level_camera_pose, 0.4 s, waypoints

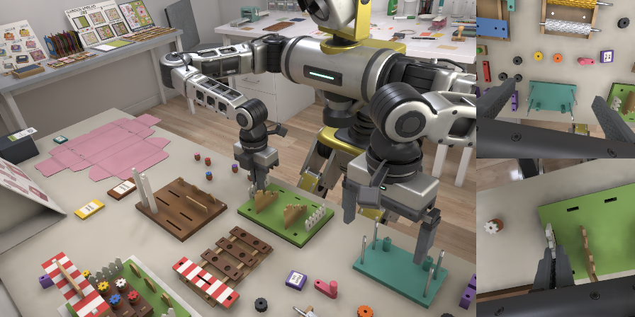R -11 569 750, 0 100 0, 72 0 -70, 4. L 177 420 401, 0 100 0, -63 0 78, 110. Base. Camera 617, -6 54 84, 99 12 0
R497642437500600500572500430004 L544605350500600500437500578110 B500500500

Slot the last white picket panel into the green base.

R497643438500600500572500430000
